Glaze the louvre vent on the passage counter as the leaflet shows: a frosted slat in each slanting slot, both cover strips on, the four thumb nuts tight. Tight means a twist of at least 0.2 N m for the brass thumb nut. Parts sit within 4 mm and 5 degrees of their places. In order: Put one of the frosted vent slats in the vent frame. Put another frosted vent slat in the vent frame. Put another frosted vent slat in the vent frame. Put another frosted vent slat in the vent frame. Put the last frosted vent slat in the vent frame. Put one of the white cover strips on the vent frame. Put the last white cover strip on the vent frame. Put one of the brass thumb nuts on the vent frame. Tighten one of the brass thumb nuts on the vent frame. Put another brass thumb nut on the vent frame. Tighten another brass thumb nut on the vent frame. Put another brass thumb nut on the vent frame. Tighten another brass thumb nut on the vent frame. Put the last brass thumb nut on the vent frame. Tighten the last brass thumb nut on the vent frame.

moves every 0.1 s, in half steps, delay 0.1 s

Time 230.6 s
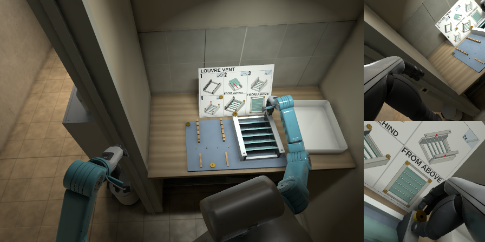C556 R614780457501600499491501600027t514526624i521568625m504567625e629762370 L448677325500600500497500400096t515512623i521394624m504394625e426684260

R502500501500386503500t501499500
R502498501500396503500t501501500
R502498501502414501500t501505499i500498500m500499500
R502500501500428500500t500502500i500499500
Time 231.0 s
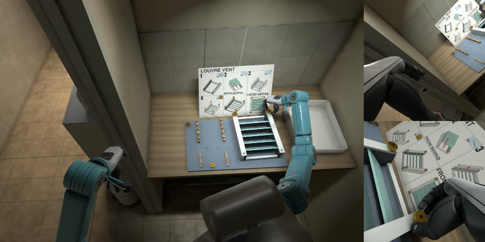C556 R614780458500600500426500567028t515526624i521568625m504569625e629751376 L448677325500600500497500400096t515512623i521394624m504394625e426684260

R502500501500444500500t500499500i500496500m500496500
R499498502500492500500t500499500
R498500499500542500500t500503499i500499499m500501500e522548472
R501500498500566500500t500508499i499498499m500501500
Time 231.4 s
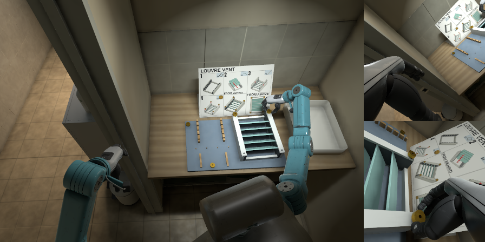C556 R614780458500600500420500560024t515526624i521565625m504565625e627749378 L448677325500600500497500400096t515512623i521394624m504394625e426684260

R500500500500582500500t501512497i499496498m500499499
R499500502500598500500
R497500500500608500500t502510497i500495499e499548470
R497500500502612501500t502510498i500495499
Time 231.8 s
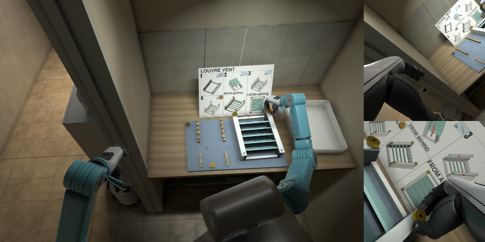C556 R615780457501600499466501594021t514529623i521565624m504565624e631757371 L448677325500600500497500400096t515512623i521394624m504394625e426684260

R498500503502614501500
R498500503500612500500t503509498i500494499
R500500503500612500500t504510498m500499500
R500500503500614497500e412492546
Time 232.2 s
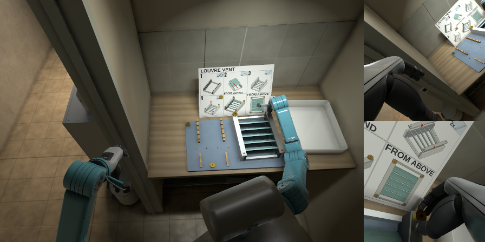C556 R614780458499600500555500584020t514530624i521564625m504565624e621763373 L448677324500600500497500400096t515512623i521394624m504394625e426684260

R500500503498614499500i499494499m500498500
R499500502498610499500t503511497
R500498500500574497500
R500498500500532497500t503511497i500493498m500498500
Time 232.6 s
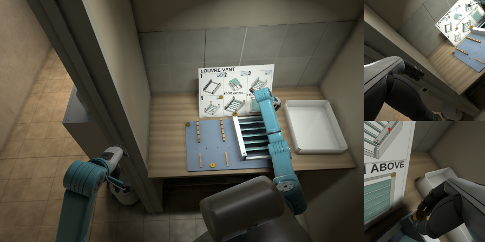C556 R614780458499600501596500527019t514530624i521564625m504564624e603757383 L448677325500600500497500400096t515512623i521394624m504394625e426684260

Rt502509498i500493498
R500500500498500499500t502507499i500495499m500499500
hold
R500500500500496500500t502506499i499496499
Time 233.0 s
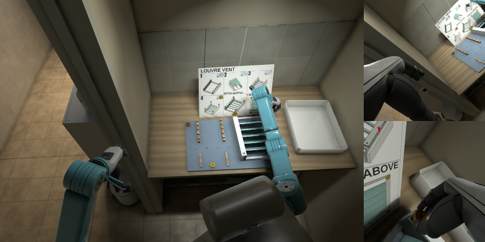C556 R614780458500600500597500524019t515530624i521564625m504564625e602757384 L448677325500600500497500400096t515512623i521394624m504394625e426684260

R500500500500464500500t501502499i500498499
R502502501500420500500t500499500i500500499m500500499
R500502500500394500500i500501500m500501500
R500500500500388500500t499499500i500502500m500502500
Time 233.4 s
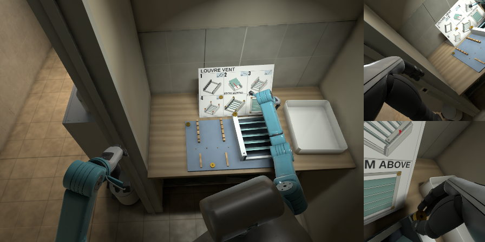C556 R614780458500600500581500558021t516528624i521564625m504564624e609761380 L448677325500600500497500400096t515512623i521394624m504394625e426684260

R500500500500388500500t499498499i500503500m500503500
R500498500499388502500m500503500
R501498498499388502500
R501500498499390502500t500499500
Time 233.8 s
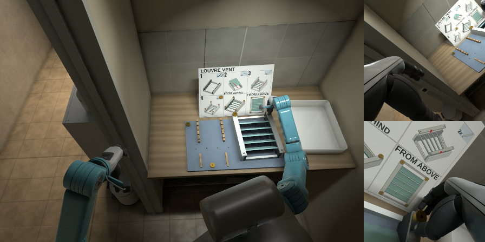C556 R614780458501600499502501600027t515526624i521567625m504567624e627763370 L448677325500600500497500400096t515512623i521394624m504394625e426684260

R500500500500390503500i500501501m500501501
R502500501500390503500t500500501i500500501m501500501
R502498501502402501500m501501500
R502498501502420501500t501505500i500497499m500498500
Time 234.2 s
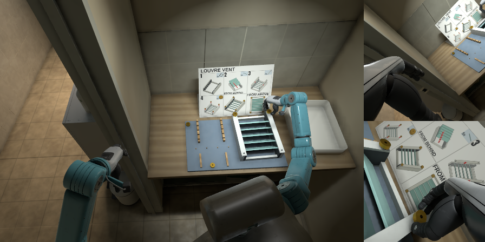C556 R614781458501600500438501578028t515525624i521568626m504568625e630756372 L448677325500600500497500400096t515512623i521394624m504394625e426684260

R502500501500430500500t500503500i500497499m500497500
R500500500500462500500m500499500
R497500500500514500500t500505499i500496500e499522492
R500500500500552500500t501510497i500494499m500499499
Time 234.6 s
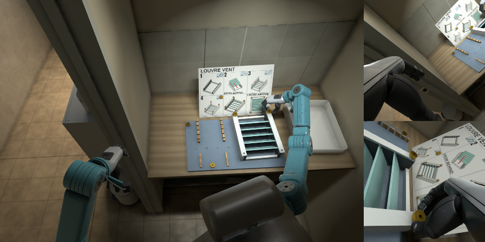C556 R614780458500600500414500551024t515527625i521565625m504566625e624745381 L448677325500600500497500400096t515512623i521394624m504394625e426684260

R500500500500572500500t501512497i500493498m500498499
R497500500500590500500t502512497i499493498m500497499e515566457
R497500500500604500500t502510498
R499500502502612501500
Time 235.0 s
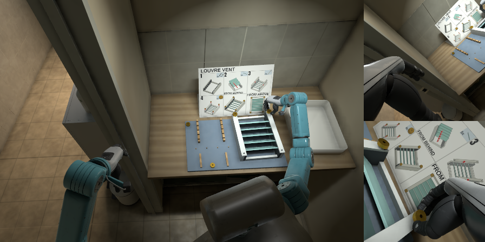C556 R614781457500600499455501589020t514529624i521563625m504564624e628757373 L448677325500600500497500400096t515512623i521394624m504394625e426684260

R499500502502612501500
R499500502500612500500
R500500503500612500500t504511497i500492498m500498500
R500500503501614498500
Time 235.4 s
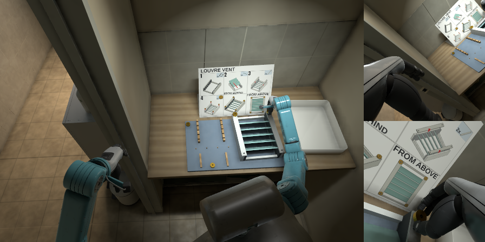C556 R614780458499600500544500590020t512529624i521563625m504564624e620765372 L448677325500600500497500400096t515512623i521394624m504394625e426684260

R500500503498614499500t503507499i500495499m500499500
R499500502498614499500t502502500i499499500
R500498500500586497500t501500500i499501500m500501500
R501498498500502497500t500499500i499503500m500501500
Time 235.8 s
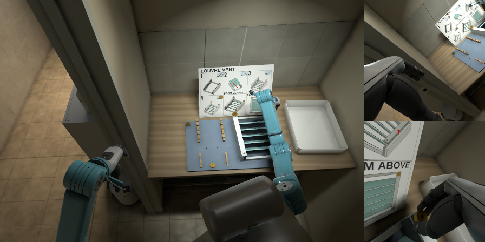C556 R614780458499600501592501540020t512529624i521563625m504565625e607761380 L448677325500600500497500400096t515512623i521394624m504394625e426684260

R502500497498426499500t500498500i500503500m500501499
R502500497498394499500t500497500i500503500m500502499
R501500498501388498500m500501500
R498500499500386500500
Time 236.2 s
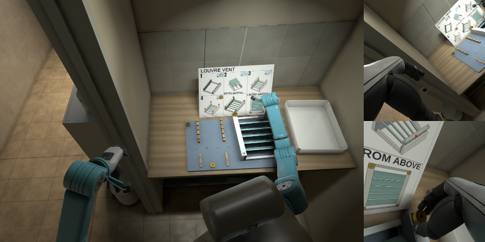C556 R614781458500600500563500578026t513526624i521566625m504567624e613764376 L448677324500600500497500400096t515512623i521394624m504394625e426684260

R498498499500384500500i500501500
R500496500500386500500t501499500i500501500m500501500
R503498500502386501500t502499500i500502500
R503498500502386501500m500502501
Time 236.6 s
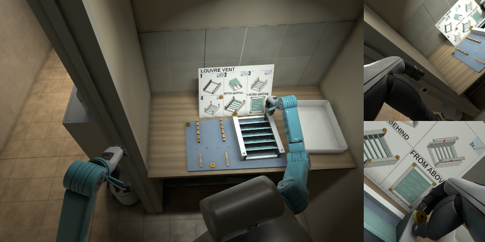C556 R614781458501600499475501597028t513525624i521568625m504567624e628761370 L448677325500600500497500400096t515512623i521394624m504394625e426684260

R500496500502392501500t502503500i500497500m500498501
R500496500502408501500t501504499i500497499m500500501
R502498501500424503500t501500500i500499500
R502500501499438502500t500499500i500498500m500497500
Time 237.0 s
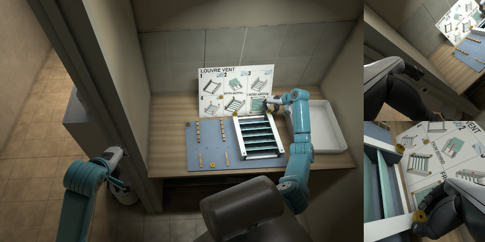C556 R614781458500600500419500559025t516526624i521566625m504567625e626749378 L448677325500600500497500400096t515512623i521394624m504394625e426684260

R499498502500482500500t500503500i500499500m500498499
R500500500501534498500t500508499i500496499m500497499
R501500498501562498500t501513497i500494498m500497498
R498500499500578500500m500498499e525562454
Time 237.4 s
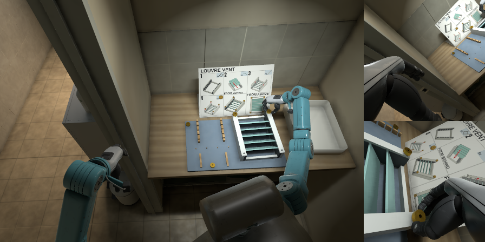C556 R615780458501600500427501568021t514528624i521564625m504564624e628751376 L448677325500600500497500400096t515512623i521394624m504394625e426684260

R497500500500596503500i500494499m500497500
R499500502502608501500i499494499m500498500
R499500502502612501500t504509498
R496500502500612500500t506509498e462528505
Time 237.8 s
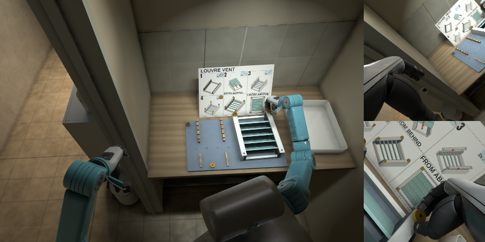C556 R614780457500600500492500600019t512529623i521563625m504563624e629762369 L448677325500600500497500400096t515512623i521394624m504394625e426684260

R500500503500612500500
R500500503500614500500m500497499
R503500502500614500500t504507499i500497499
R502500501501612498500t504509498i500496499
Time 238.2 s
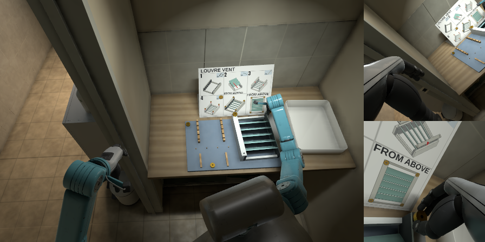C556 R614780458499600500568501573019t515530624i521562625m504564625e616763376 L448677325500600500497500400096t515512623i521394624m504394625e426684260

R503500500500612497500t502507498i500498499
R501498498500584497500t501508498i499497499
R500498497500540497500t500508498m500496498
Ri499496499m500495498
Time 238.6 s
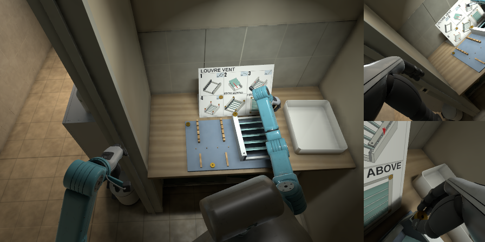C556 R614780458500600500597500525018t516531623i521562624m504565625e603757383 L448677325500600500497500400096t515512623i521394624m504394625e426684260

Rm500494498
hold
Rt501506499
Rt501503500i500498500m500497499
Rt500499500i500501500m500500499
Rm500501500
Rt500498500i500502500m500502500
R501500498499498502500t500498500i500502500m500502500
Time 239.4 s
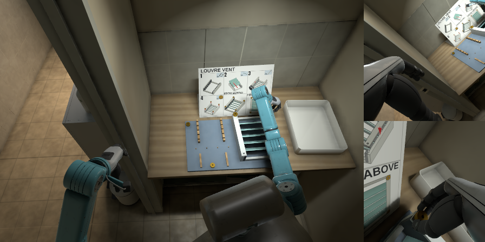C556 R614780458501600501597499523021t515530624i521564625m504567625e602756384 L448677325500600500497500400096t515512623i521394624m504394625e426684260

Rt500497500i500503500m500503500
R500502500m500502500
hold
Rt500498500i500502500
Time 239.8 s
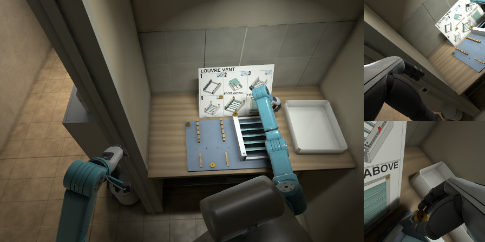C556 R614780458500600500597500524026t515527624i522567625m503570625e602756384 L448677325500600500497500400096t515512623i521394624m504394625e426684260

Rt500498500i500502500
R501500498t500497501
R502500497t500499501m501499500
R504500498500472500500
R501500498500428500500
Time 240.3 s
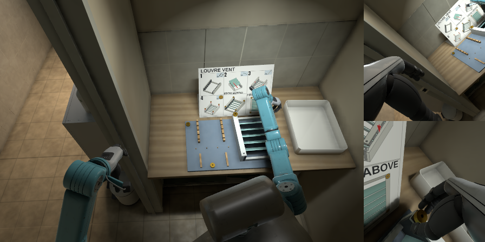C556 R615780457500600500595500531030t515524625i522569625m504569625e605758382 L448677325500600500497500400096t515512623i521394624m504394625e426684260

R501500498500398500500
R501500498500390500500e589526450
R498500499500388500500
R498498499499388502500
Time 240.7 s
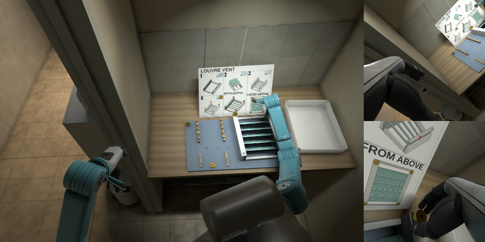C556 R615781457501600500546500589029t515525625i522569625m504569625e622764372 L448677325500600500497500400096t515512623i521394624m504394625e426684260

R500498500500388503500
R500498500500388503500
R500500500500388503500
R502498501500388503500t500502500i500501501m500499500
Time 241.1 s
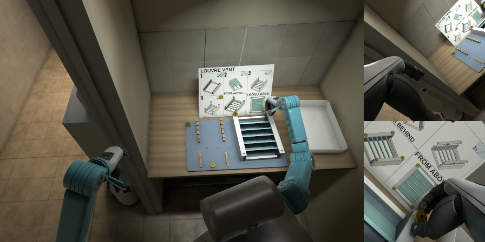C556 R614781457501600499467501594029t515525625i522569625m504569625e631759370 L448677325500600500497500400096t515512623i521394624m504394625e426684260

R502498501502398501500i500499501
R502498501502416501500t501506499i499498500m500498500
R500500500500428500500t501511497i499493498m500496499
R500500500500456500500t501513497i499493498
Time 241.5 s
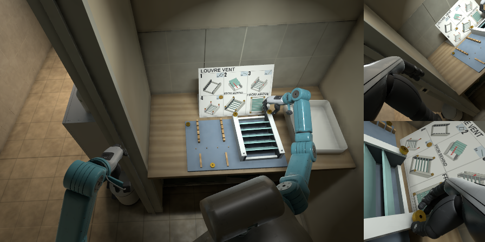C556 R615781457500600500416500555024t516528624i521567625m504567625e627747379 L448677325500600500497500400096t515512623i521394624m504394625e426684260

R499500502500508500500t501515496i500493498m500496499e498512496
R497500500500552500500t500515496i500494498m500497499e521554466
R497500500500574500500i500493498m500497499
R499500502500592500500t502515496
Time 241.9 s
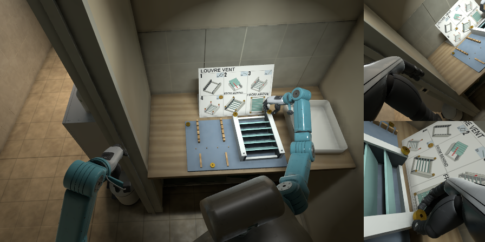C556 R615781457500600499427501568020t515530624i521564624m504564624e628751377 L448677325500600500497500400096t515512623i521394624m504394625e426684260

R498500503500606500500m500497499e509554462
R498498503503614500500t505515496
R499498504503616500500m500496499
R502500504503614500500t508515496
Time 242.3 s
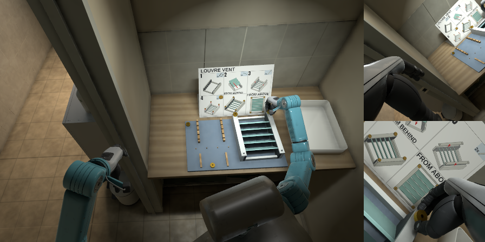C556 R615781457500600499493501600019t511530624i522563624m504564625e630761369 L448677324500600500497500400096t515512623i521394624m504394625e426684260

R498498503503600500500
R500498503503562500500t508513496i499495499m500498499
Rt509513497
Rt505512496i499496499m500496498
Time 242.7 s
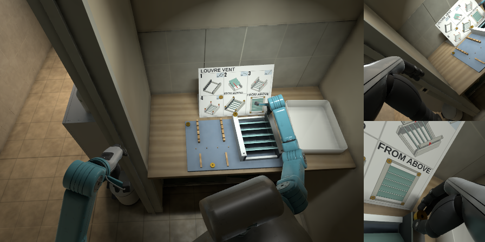C556 R614781457499600500548500588019t516530624i521563624m504565625e622764373 L448677325500600500497500400096t515512623i521394624m504394625e426684260

Rt504512497
R502500501501488498500t502507498i499497499m500498499
R503500500501448498500t500502500i500499500m500499500
R503500500500408500500t500499500i500501500m500501500
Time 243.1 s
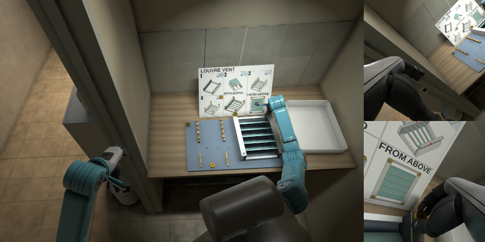C556 R614781457500600500541500591019t517530624i521564624m504564624e623764372 L448677325500600500497500400096t515512623i521394624m504394625e426684260

R501500498500390500500t499499500i501501500m500502500
R503498500502388501500t498498500i500502500m500503500e528474498
R502498501502388501500t499498500i500502500m500503500
R500498500502392501500t498501500m500501501
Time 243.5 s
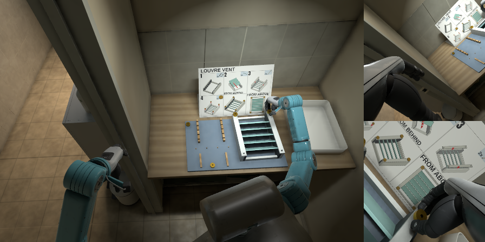C556 R615781457501600499455501589025t517527624i521566625m504567624e631758371 L448677325500600500497500400096t515512623i521394624m504394625e426684260

R501498498502408501500t499507499i500498500m500499500
R502498501502422501500t499513497i500494499m500496499
R502500501502440501500t500511497i500495499m500497499
R499498502500492500500t500515495i499493498m500496499
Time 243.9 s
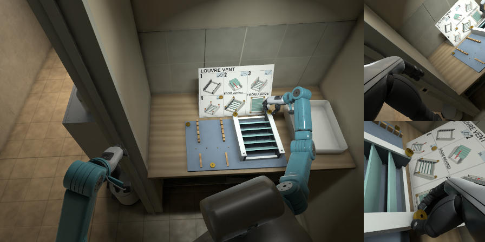C556 R615781456500600500413500550020t517530624i521564625m504565624e626746380 L448677324500600500497500400096t515512623i521394624m504394625e426684260

R498500503501542498500e517544473
R499500502501568498500i499493498
R500498503500586500500t499514496i500493498
R501500506500604500500m500496499
